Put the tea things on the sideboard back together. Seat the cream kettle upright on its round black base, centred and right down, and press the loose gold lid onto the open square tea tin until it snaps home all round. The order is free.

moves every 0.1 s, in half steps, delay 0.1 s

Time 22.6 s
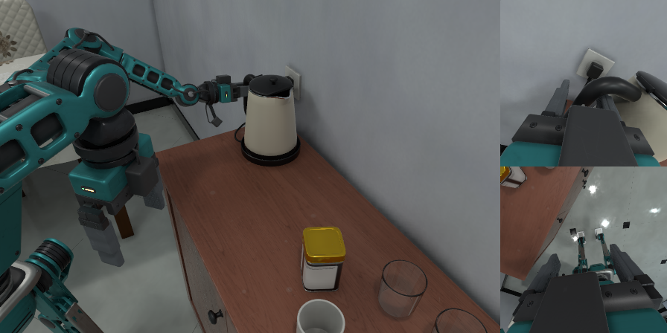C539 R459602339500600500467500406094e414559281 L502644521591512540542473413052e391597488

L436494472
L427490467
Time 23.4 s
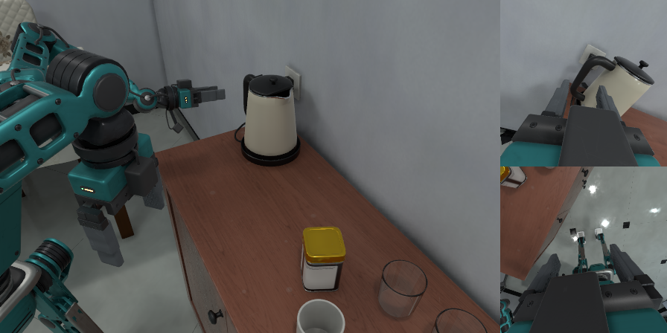C539 R459602339500600500467500406094e414559281 L475641509591512540542473413052e365591484

hold
L500500500
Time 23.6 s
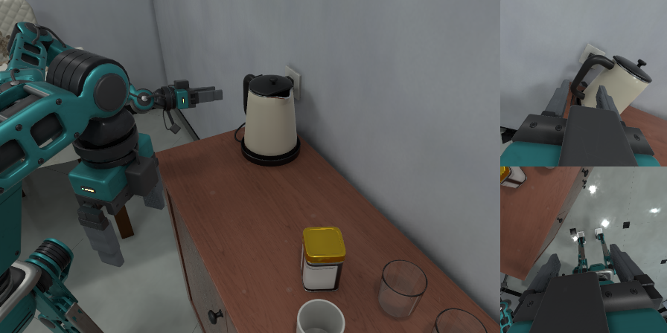C539 R459602339500600500467500406094e414559281 L474641508591512540542473413052e364591484

hold
hold
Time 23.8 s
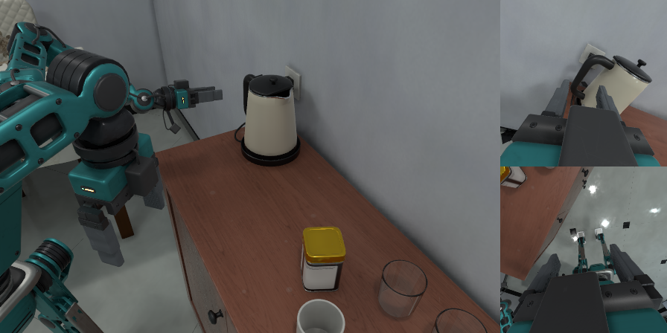C539 R459602339500600500467500406094e414559281 L474641508591512540542473413052e364591484

hold
hold
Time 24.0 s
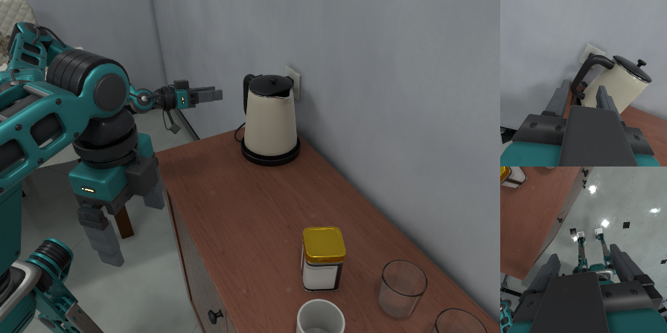C539 R459602339500600500467500406094e414559281 L474641508591512540542473413052e364591484

hold
hold
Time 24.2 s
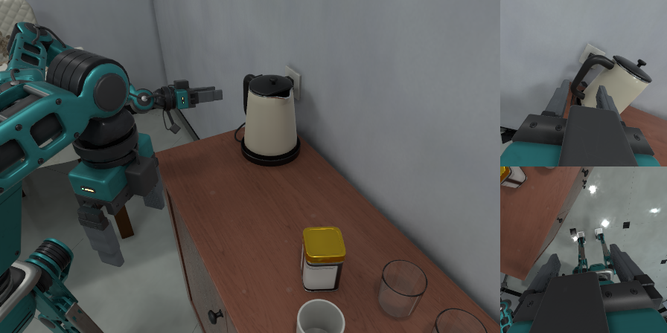C539 R459602339500600500467500406094e414559281 L474641508591512540542473413052e364591484

hold
hold
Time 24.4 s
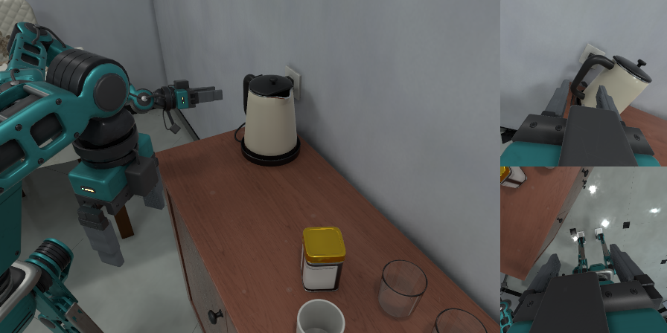C539 R459602339500600500467500406094e414559281 L474641508591512540542473413052e364591484

done
